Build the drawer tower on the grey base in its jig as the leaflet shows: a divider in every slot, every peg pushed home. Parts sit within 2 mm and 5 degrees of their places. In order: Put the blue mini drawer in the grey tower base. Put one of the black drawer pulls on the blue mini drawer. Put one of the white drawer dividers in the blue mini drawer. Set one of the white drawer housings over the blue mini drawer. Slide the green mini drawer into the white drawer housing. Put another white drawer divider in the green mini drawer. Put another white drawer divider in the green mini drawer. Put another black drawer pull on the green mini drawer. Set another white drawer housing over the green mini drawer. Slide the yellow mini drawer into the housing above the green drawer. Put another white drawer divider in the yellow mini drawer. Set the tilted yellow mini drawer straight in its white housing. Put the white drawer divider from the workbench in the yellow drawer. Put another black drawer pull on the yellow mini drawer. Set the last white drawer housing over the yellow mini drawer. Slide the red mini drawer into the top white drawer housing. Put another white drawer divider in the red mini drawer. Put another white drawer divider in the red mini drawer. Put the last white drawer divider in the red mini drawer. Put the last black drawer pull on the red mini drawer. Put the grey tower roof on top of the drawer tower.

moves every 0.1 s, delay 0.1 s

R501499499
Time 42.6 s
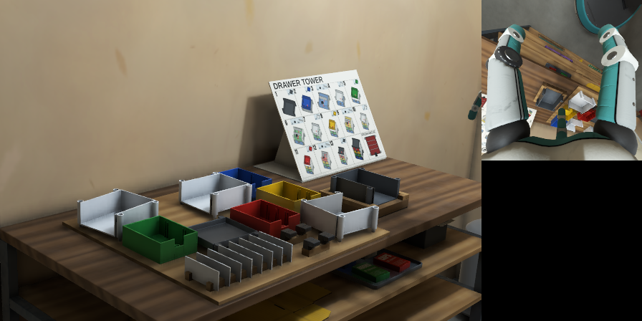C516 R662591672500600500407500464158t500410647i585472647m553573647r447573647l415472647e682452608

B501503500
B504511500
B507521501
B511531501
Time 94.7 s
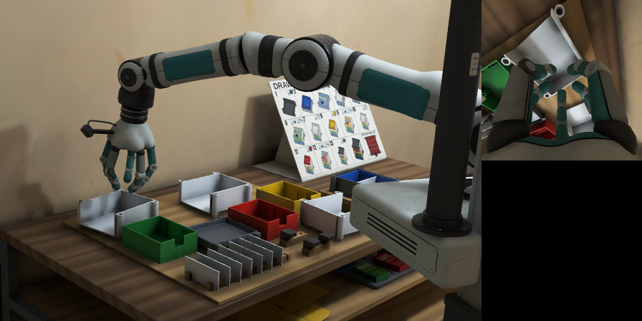C516 R442635655488599508558500581042t500470646i528491646m516523647r483523647l472491647e539554602

Ri517494503l483494503
Ri514495500m501501500l486496500
Ri513496499l487496499
Ri513496498l488496498
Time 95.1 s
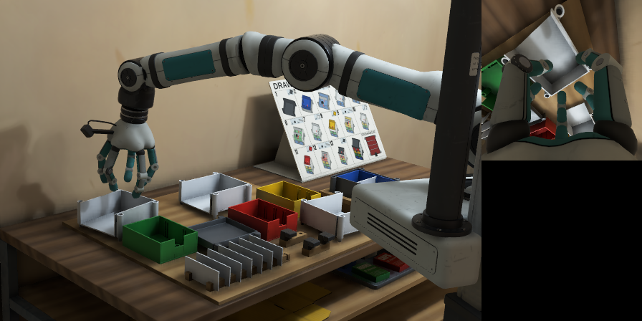C516 R442635655488599508558500581051t500463646i549484650m519526647r481526647l452484650e539554602

Ri513496498l488496498
Ri513496497l487496497
Rl489497498
hold
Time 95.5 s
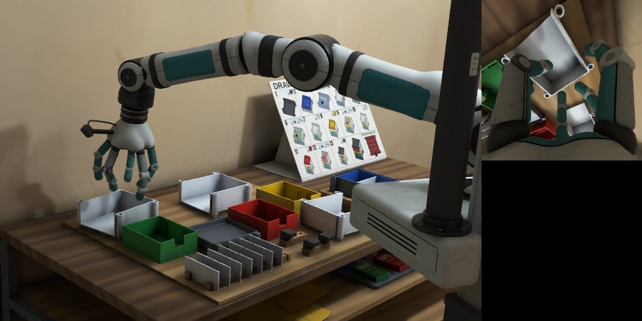C516 R442635655488599508558500581052t500463646i565479648m519526647r481526647l437479648e539554602

Rl497499499
R502499499
R502506499496500502500
R502514499492499504500
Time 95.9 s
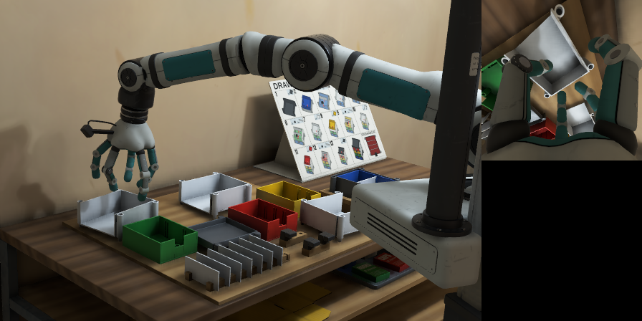C516 R442635655488599508558500581052t500463646i570477647m519526647r481526647l430478647e539554602

R502521500490499505500
R501524500490499505500
R502520500493499503500
R502513499
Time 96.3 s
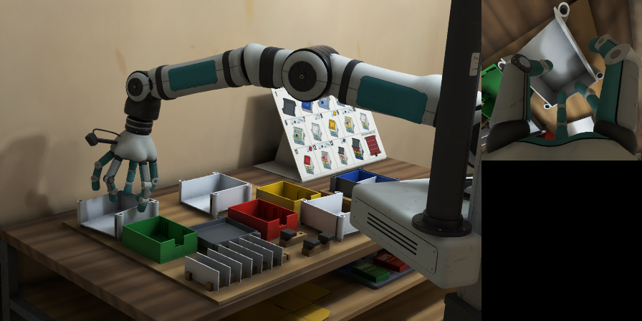C516 R442643655482598494557515581051t500463646i570477647m519526647r481525646l430477646e540561607

R502505498
hold
hold
hold
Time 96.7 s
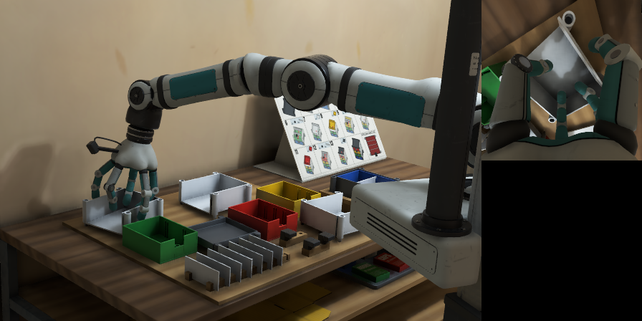C516 R442647654482598492556517581051t500463646i570477647m519526647r481526647l430477646e540564607

R502490500
R502480500
R503472500503499498500
R504470501505497496500
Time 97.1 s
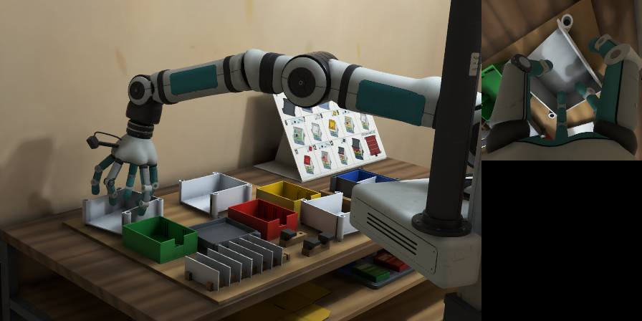C516 R442643654481598492556517581052t500463646i570477647m519526647r481526647l430477646e540562607

R506479504505497497500
R508491506504498498500
R507496504
hold
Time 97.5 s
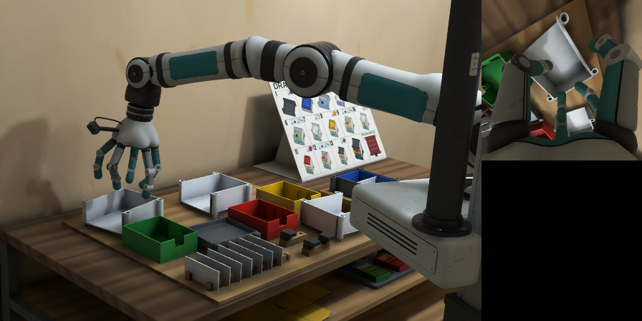C516 R444635657486599498554509584052t500463646i570477647m519526647r481526647l430477646e540557606

hold
hold
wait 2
R502506499502500500500
R501514498505500499500
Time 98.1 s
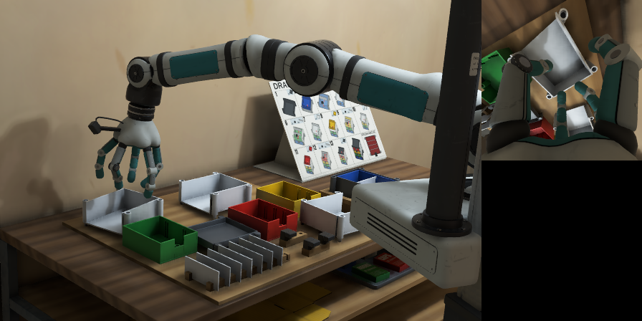C516 R445635657486599499554509584052t500463646i570477647m519526647r481526647l430477646e540557606

R501520498506501499500
R501523498506501499500
R502519499
R502512499
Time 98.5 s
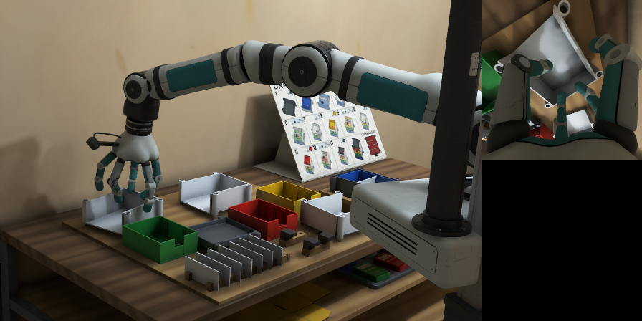C516 R444644657488599506554501584052t500463646i570477647m519526647r481526647l430477646e539557604

R502505500
hold
hold
hold
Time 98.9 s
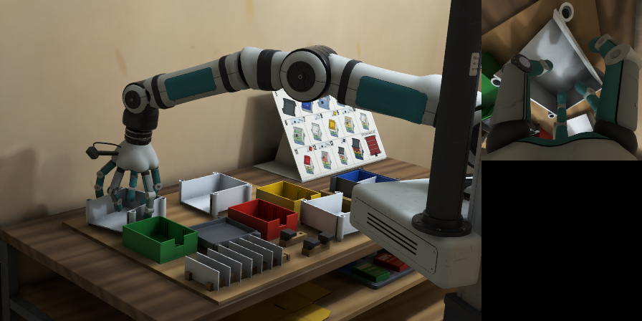C516 R444647657488599507554500584051t500463646i570477647m519526647r481526647l430477646e539559604

R502491499
R502482499501500500500
R502473499501498500500
R502471500500497500500
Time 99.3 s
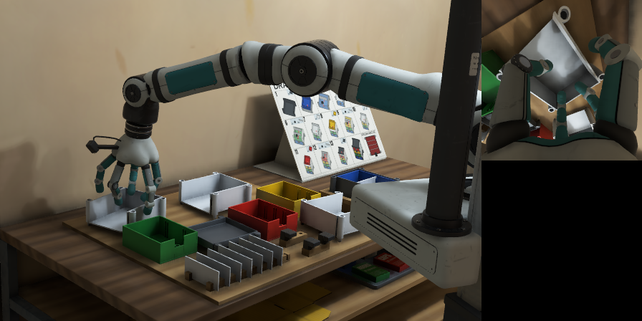C516 R445642657488599508554500584052t500463646i570477647m519526647r481526647l430477646e539557604

R504479503500497500500
R506489505500497500500
R505495503
hold
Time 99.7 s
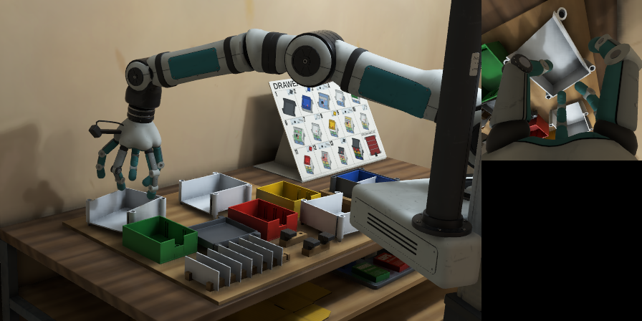C516 R446635659488599507550500587052t500463646i570477647m519526647r481526647l430477646e540552604

hold
hold
hold
R502506499
R502514499
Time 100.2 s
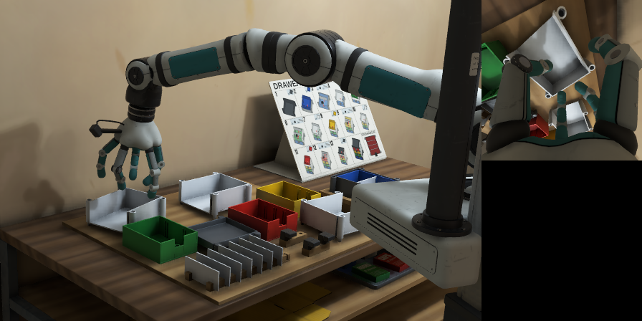C516 R446635659488599507550500587052t500463646i570477647m519526647r481526647l430477646e540552604

R502521499500501500500
R501524500
R501519500
R502511499
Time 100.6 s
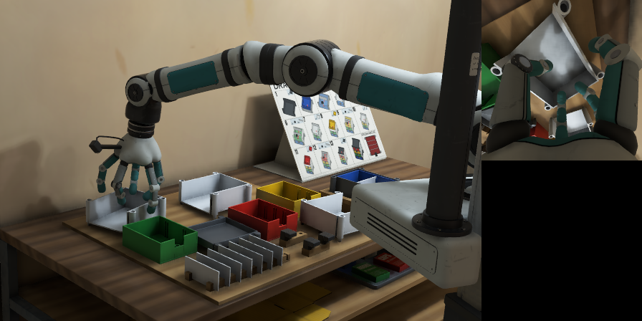C516 R446645659488599507551500586051t500463646i570477647m519526647r481526646l430477646e539557605

R502504499
hold
hold
Ri489504500l512504500
Ri482506501l518506501
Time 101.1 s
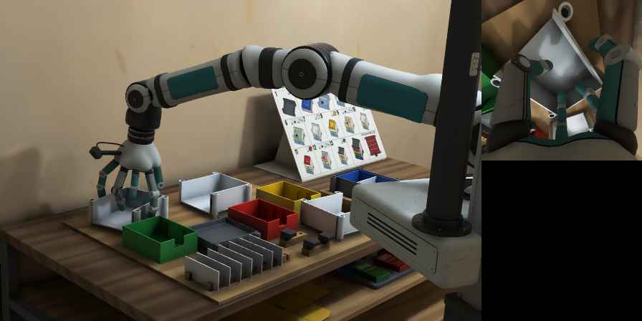C516 R446647659488599507551500586051t500463646i570477647m519526647r481526647l430477646e539558605

Ri483506500m499501500l517506500
Ri483505499l517505499
Ri482503499l518503499
Rm501500500
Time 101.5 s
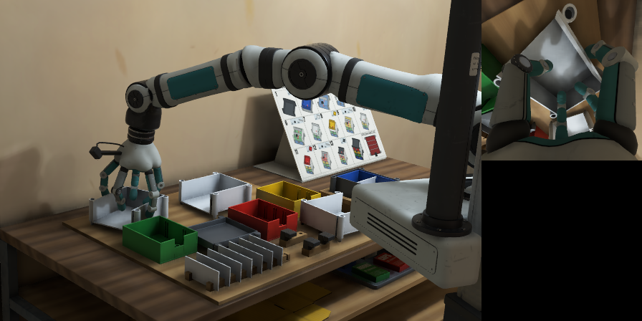C516 R446647659488599507551500586051t500463646i561482647m519527646r481526647l439482647e539558605

hold
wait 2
R501488499
R501477499
R502463499
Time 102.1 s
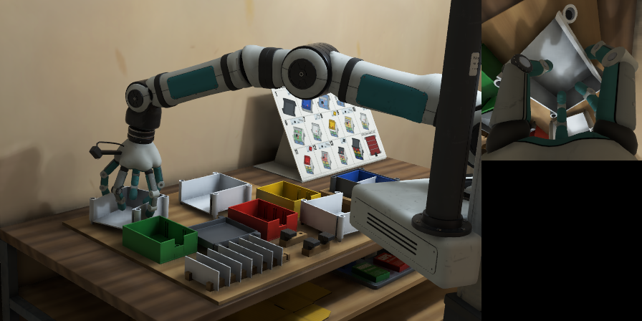C516 R446646659488599507551500586052t500463646i561483647m519527647r481526647l439482647e539558605

R504453500500499500500
R511450502500495500500
R521456505500491500500
R535472509500489500500
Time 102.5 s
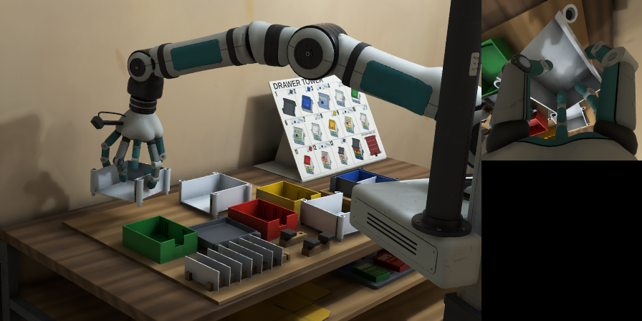C516 R447628659488599507548500588052t500463646i561483647m519527647r481526647l439482647e542546604

R547489512499488500500
R552497513499487500500
R551499513500487500500
R551499513500487499500
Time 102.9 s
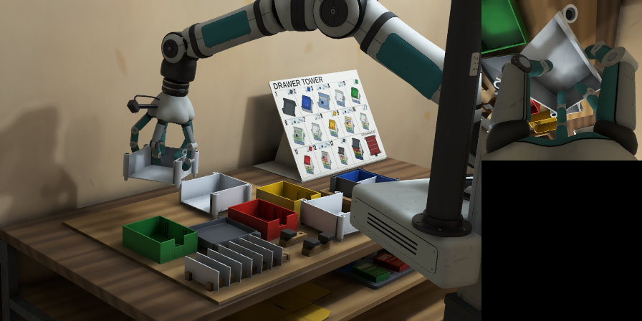C516 R466621664486599504531500595052t500463646i561483647m519527647r481526647l439483647e554527605

R551499514500487499500
R551499514500487500500
R551500514500488500500
R551500513500488499500
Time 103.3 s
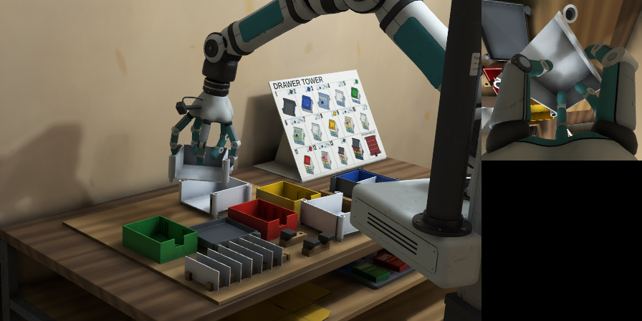C516 R488621671485599502511500599052t500463646i561483647m519527647r481526647l439483647e566516607

R551499513500487499500
R551499514500487500500
R551500514500487500500
R551500513500487499500
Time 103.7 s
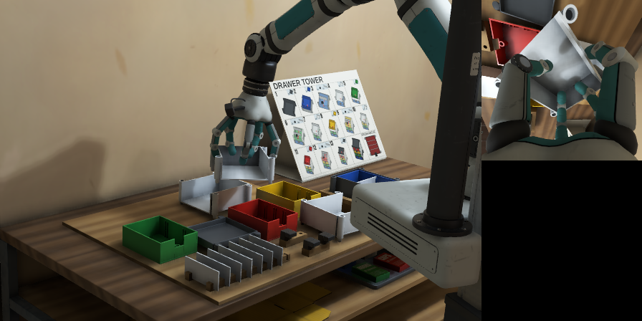C516 R510622677485599499491499600052t500463646i561483647m519527647r481526647l439483647e576510609

R551499513500487499500
R551499514500488499500
R551500515500488499500
R550500517500487500500
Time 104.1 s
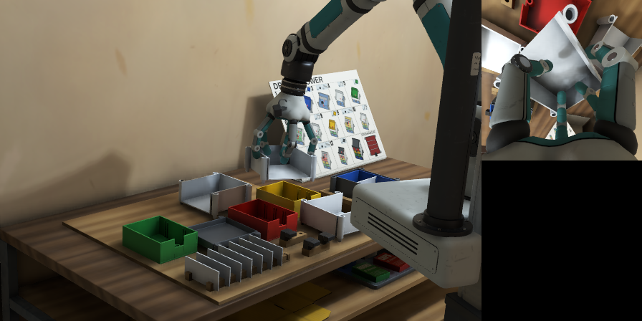C516 R533622684486599497471499596052t500463646i561483647m519527647r481526647l439482647e586507611

R549500519499487500500
R547500521500487499500
R546499524500487499500
R544498527500487500500
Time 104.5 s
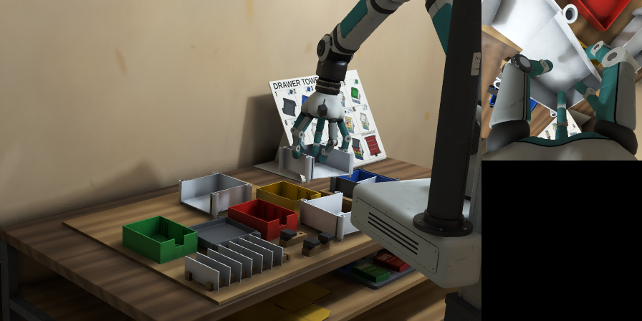C516 R554623693487599493453500588052t500463646i561483647m519527647r481526647l439483647e594507615

R543499530500488500500
R541499532500488499500
R539500532501488499500
R534504528501491500500
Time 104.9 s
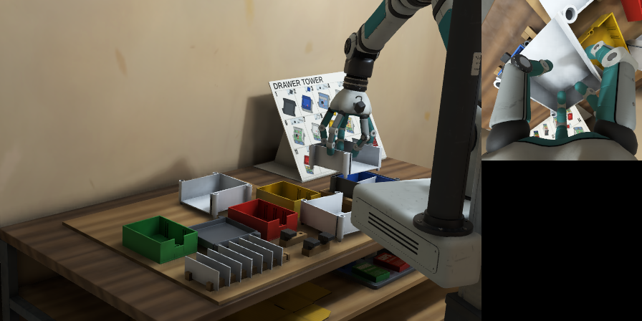C516 R573622706489599491436500577052t500463646i561483647m519527647r481526647l439483647e601513624

R527508521500495500500
R516510513
R507510505
R502506501501500500500
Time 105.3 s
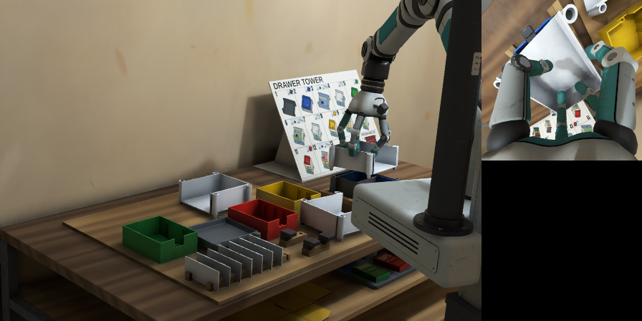C516 R585626716490599489429500571052t500463646i561483647m519527647r481526647l439482647e605520631

hold
hold
hold
hold
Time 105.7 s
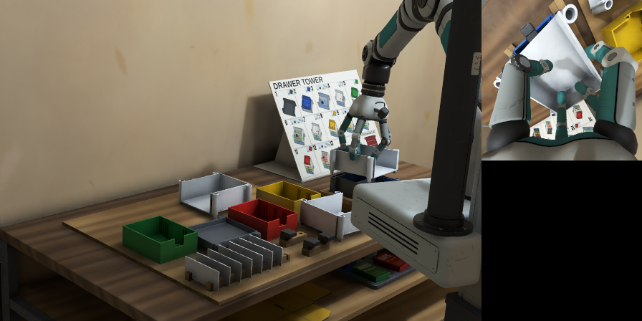C516 R585628717490599490429500571052t500463646i561483647m519527647r481526647l439483647e605521632

hold
hold
R500499499
R499499499
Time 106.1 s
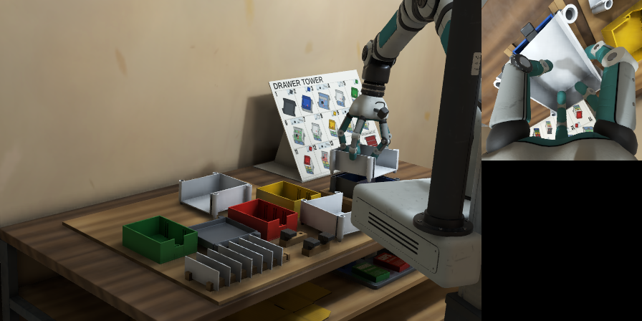C516 R585628717490599490429500571052t500463646i561483647m519527647r481526647l439483647e605521632

hold
hold
hold
R502499498
R504500497501502500500
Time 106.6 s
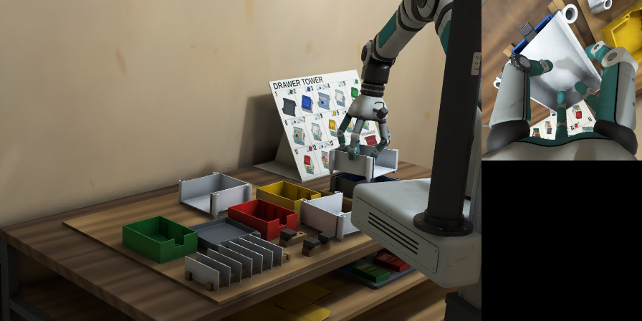C516 R585628717490599490429500571052t500463646i561483647m519527647r481526647l439483647e605521632

R505501496502503501500
R505501495502503501500
R504502496502503501500
R502503497
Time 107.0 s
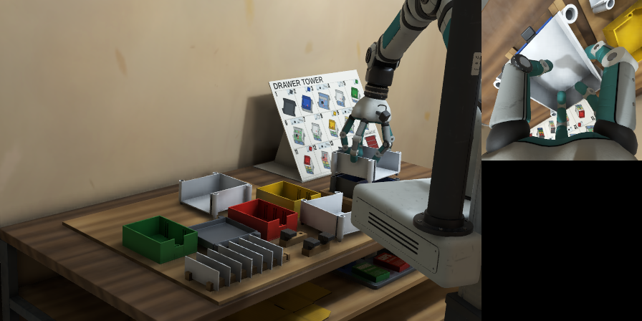C516 R587629715489599493432497573052t500463646i561483647m519527647r481526647l439482647e606519630

R501503499
R501504499
R502504498
R501505498
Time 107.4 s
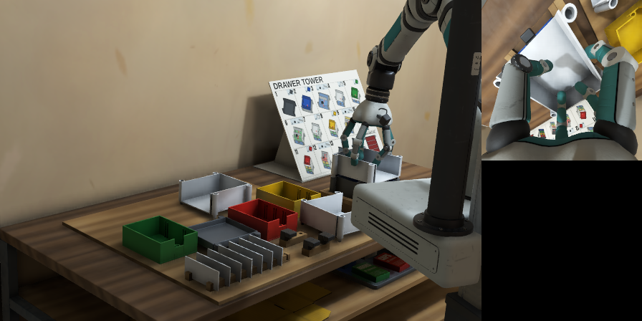C516 R587631715488599494433496574052t500463646i561482647m519527647r481526647l439482647e606519630

R501505499
R501504499
R501502499
hold
hold
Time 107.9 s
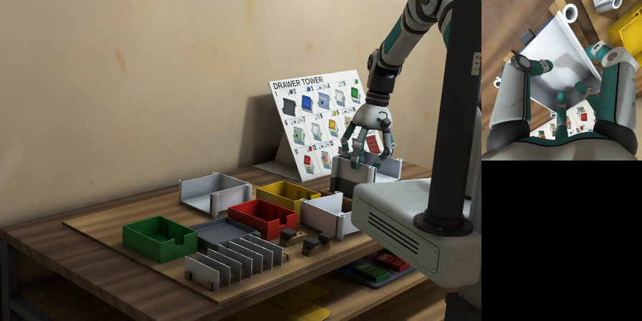C516 R587633715488599494433496574052t500463646i561483647m519527647r481526647l439483647e606520631

Rt500508500i510497500m495494501r505494501l488496499
Ri514496499l484495498
Ri517495497m495494501r505494501l483494497
R500500499i511496499m496494501r504494501l490496499
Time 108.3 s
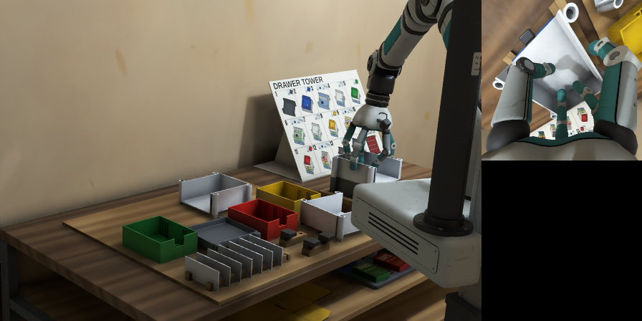C516 R587634715488599494433497574039t500470646i571480647m516522648r485522648l428479646e606520631

Ri504497500m496493500r504493500l496497501
Ri499498501m496493500r504493500l501499502
Rm495493499r505492499
Rm494492498r506492498
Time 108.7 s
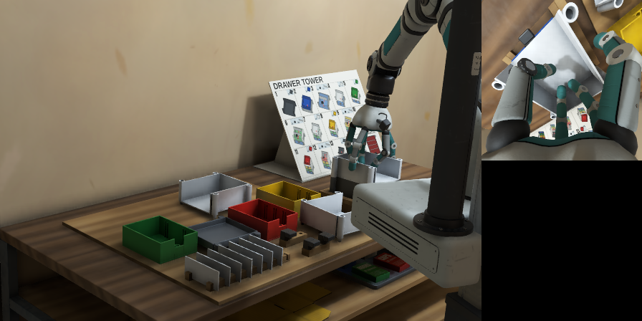C516 R587634715488599494433496574027t500471646i577476646m511515648r489514649l422476646e606520631

Rm493491496r507491495
Rm494492496r506493496
hold
hold
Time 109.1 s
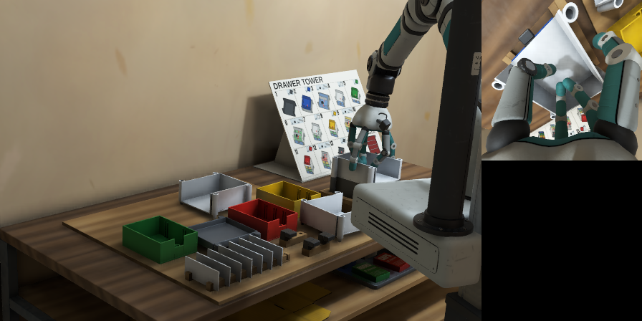C516 R587634715488599494433496574014t500471646i576476646m506506646r494505645l424476647e606520631

R501489499
R500477499500499500500
R498466496500495500500
R493462492500490500500
